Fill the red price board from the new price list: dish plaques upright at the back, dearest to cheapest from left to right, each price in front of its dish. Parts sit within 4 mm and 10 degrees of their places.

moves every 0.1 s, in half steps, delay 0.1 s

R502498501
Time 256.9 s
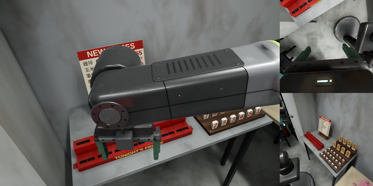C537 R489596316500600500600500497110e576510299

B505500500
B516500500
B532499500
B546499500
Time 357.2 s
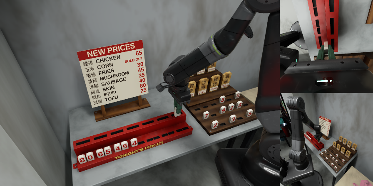C537 R528647402501600500467500594011e567515360

R403502447
R403508447
R405514448
R410524451
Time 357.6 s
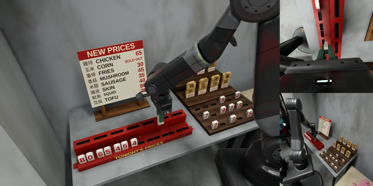C537 R510648392501600500467500594011e557518356

R418534454
R431538463
R447540471
R465536480
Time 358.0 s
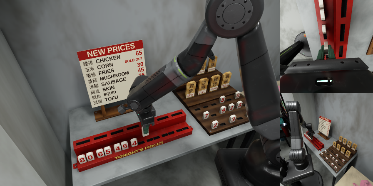C537 R495656384501600500467500594011e544525354

R480528490
R492518495
R498510499
R500504500
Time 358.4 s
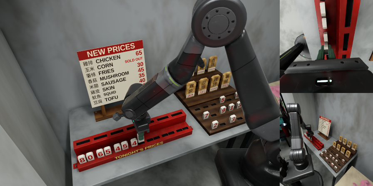C537 R492661382500600500467500594011e540528354

hold
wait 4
R503498502
hold
R504498500
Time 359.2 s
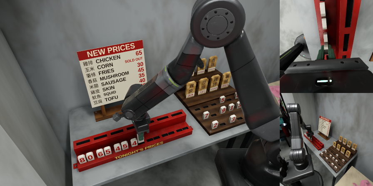C537 R492661382500600500467500594011e540528354

hold
hold
R502500501
R502504501
R502508501
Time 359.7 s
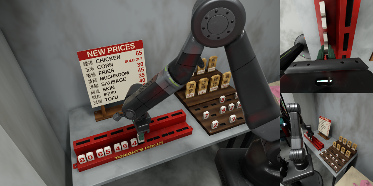C537 R492662383500600500467500594011e539528354

R501510498
R503512499
R503512499
R502510501
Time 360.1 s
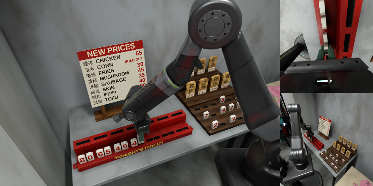C537 R492664382500600500467500594011e538530354

R500510500
R500510500
R503510499
R503510499500500500517
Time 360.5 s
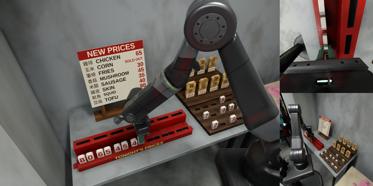C537 R492666382500600500467500594011e536531355

hold
hold
hold
R502500501
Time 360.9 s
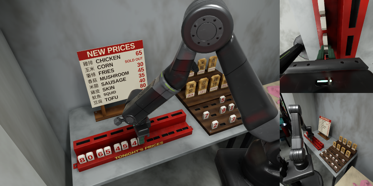C537 R492667382500600500467500594028e535532355

hold
hold
hold
R503488499
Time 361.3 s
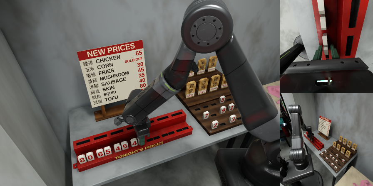C537 R492668383500600500467500594028e535532355

R503476499
R504454500
R509438501
R523448505
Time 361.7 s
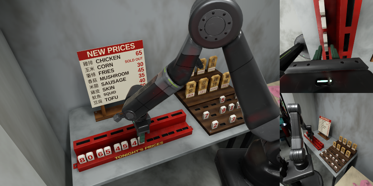C537 R493657383500600500467500594028e542527353

R538470508
R558486514
R577494521
R595498523
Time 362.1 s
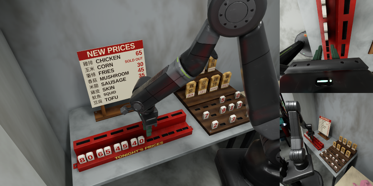C537 R507655386500600500467500594028e550522354

R605500525
R611500527
R613500528
R611498527
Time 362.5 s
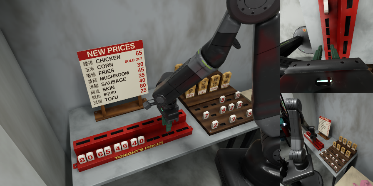C537 R530655392500600499467500594028e561517358

R611498527
R611498527
R613500528
R613500528
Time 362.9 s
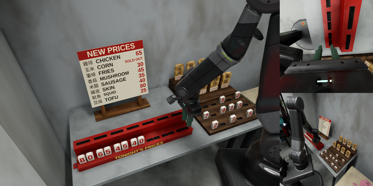C537 R554655398500600499467501594028e572514361

R613502528
R613504528
R613508528
R611508527
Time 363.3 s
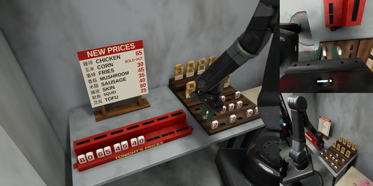C537 R575656404499600499467500594028e582513367

R610510528
R604510527
R596510524
R578508519
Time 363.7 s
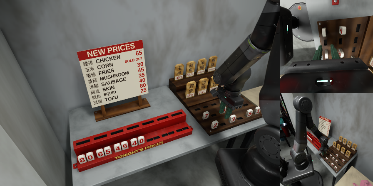C537 R597658409499600499467500594028e591514374

R560508515
R538508511
R522506507
hold
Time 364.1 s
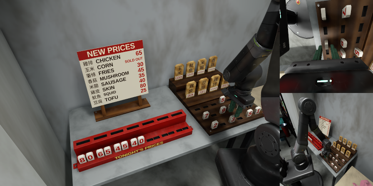C537 R606660411500600500467500594028e595515379

R502502501
hold
hold
hold
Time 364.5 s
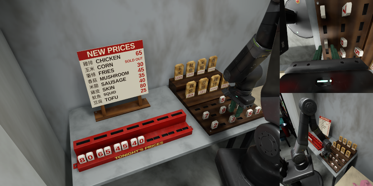C537 R606660412500600500467500594028e595515379

hold
hold
hold
R499500497
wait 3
R498510499
R498522499
R500534500
